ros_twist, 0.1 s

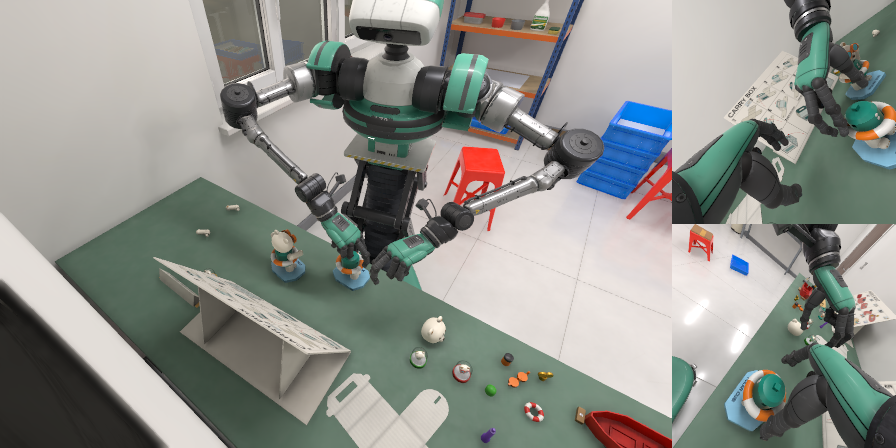R 411 22 933, -2 3 -100, 25 97 2, 95, tips 15 -9 124, 24 98 127, 6 103 126, -10 40 66, -22 39 59. L 474 151 963, 34 -17 -92, -63 69 -36, 60, tips 15 -9 124, 24 -84 125, 6 -84 125, -10 -40 66, -21 -39 60. Base. Camera 983 248 1619, -66 -31 -68, -40 92 -2

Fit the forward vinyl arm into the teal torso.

right_twist: {linear: {x: 0.000, y: 0.000, z: 0.000}, angular: {x: 0.00, y: 0.00, z: 0.00}}
right_gripper: {position: 0.096}
right_thumb: {thumb_x: 0.000, thumb_y: -0.012, thumb_z: -0.004}
right_index: {index_x: -0.014, index_y: 0.007, index_z: 0.006}
right_middle: {middle_x: -0.005, middle_y: -0.066, middle_z: -0.005}
right_ring: {ring_x: 0.000, ring_y: 0.000, ring_z: 0.000}
right_little: {little_x: 0.000, little_y: 0.000, little_z: 0.000}
left_twist: {linear: {x: 0.000, y: 0.000, z: 0.000}, angular: {x: 0.00, y: 0.00, z: 0.00}}
left_gripper: {position: 0.060}
left_thumb: {thumb_x: 0.000, thumb_y: 0.000, thumb_z: 0.000}
left_index: {index_x: 0.000, index_y: 0.000, index_z: 0.000}
left_middle: {middle_x: 0.000, middle_y: 0.000, middle_z: 0.000}
left_ring: {ring_x: 0.000, ring_y: 0.000, ring_z: 0.000}
left_little: {little_x: 0.000, little_y: 0.000, little_z: 0.000}
cmd_vel: {linear: {x: 0.000, y: 0.000}, angular: {z: 0.00}}
